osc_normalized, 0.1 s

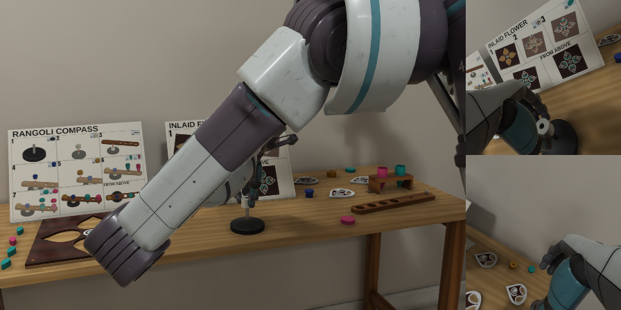R 792 -301 305, 0 0 -100, 100 0 0, 62, tips 21 17 153, 33 100 155, 10 99 155. L 565 217 91, 2 -3 -100, -97 -26 -1, 24, tips 22 -37 152, 34 -81 154, 9 -81 154. Base. Camera -558 493 514, 95 -20 -25, -21 -98 -2

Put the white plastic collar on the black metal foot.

[0.000, 0.000, 0.000, 0.000, 0.000, 0.000, -0.05, 0.000, 0.000, 0.000, 0.000, 0.000, 0.000, 0.000, 0.000, 0.000, 0.001, -0.002, -0.014, 0.000, 0.000, 0.000, 0.85, 0.000, 0.000, 0.000, 0.000, 0.000, 0.000, 0.000, 0.000, 0.000, 0.000, 0.000, 0.000]
